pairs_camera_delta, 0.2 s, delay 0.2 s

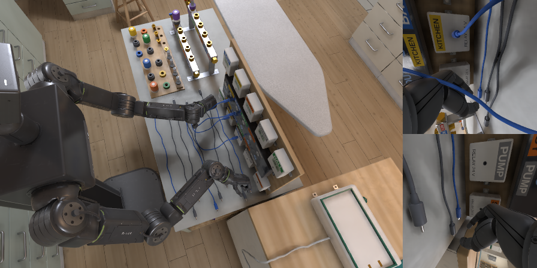R 183 248 984, 32 88 35, 90 -40 18, 12, tips 13 22 105, 13 57 105, 6 36 62, -8 34 55, -18 33 50. L 33 -162 1165, -15 -40 91, -98 17 -8, 8, tips 13 -25 104, 13 -55 105, 6 -37 62, -8 -34 55, -18 -33 50. Base. Camera 1046, 0 -40 -92

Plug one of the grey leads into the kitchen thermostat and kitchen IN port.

R: position x=+2 y=+11 z=+27 rotation rx=-0.4 ry=+3.2 rz=+7.8 grip=+1 thumb thumb_x=+0 thumb_y=+0 thumb_z=+0 index index_x=+0 index_y=+0 index_z=+0 middle middle_x=+0 middle_y=+0 middle_z=+0 little little_x=+0 little_y=+0 little_z=+0 | L: position x=+2 y=+11 z=+25 rotation rx=+0.4 ry=-2.6 rz=-7.0 grip=-1 thumb thumb_x=+0 thumb_y=+1 thumb_z=+0 index index_x=+0 index_y=+0 index_z=+0 middle middle_x=-1 middle_y=+0 middle_z=+0 ring ring_x=+0 ring_y=+0 ring_z=+0 little little_x=+0 little_y=+0 little_z=+1 | base forward=+0 left=+0 turn_left=+0.0
